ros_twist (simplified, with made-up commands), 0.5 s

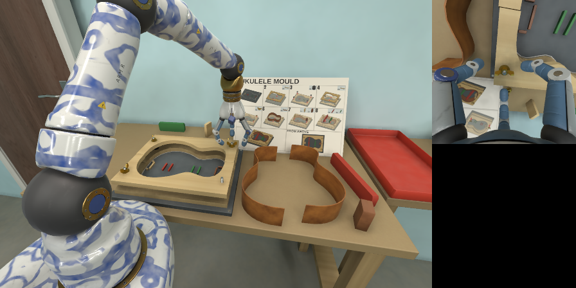R 522 -187 98, -1 0 -100, 38 93 0, 70, tips 0 -47 147, 35 20 143, -35 20 143. Base. Camera -117 -280 463, 84 20 -51, 21 -98 -4

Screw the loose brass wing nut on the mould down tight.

twist: {linear: {x: 0.005, y: 0.001, z: -0.021}, angular: {x: 0.00, y: 0.00, z: -0.02}}
gripper: {position: 0.040}
thumb: {thumb_x: 0.000, thumb_y: 0.036, thumb_z: -0.026}
index: {index_x: -0.017, index_y: -0.010, index_z: -0.012}
middle: {middle_x: 0.017, middle_y: -0.009, middle_z: -0.011}
cmd_vel: {linear: {x: 0.000, y: 0.000}, angular: {z: 0.000}}
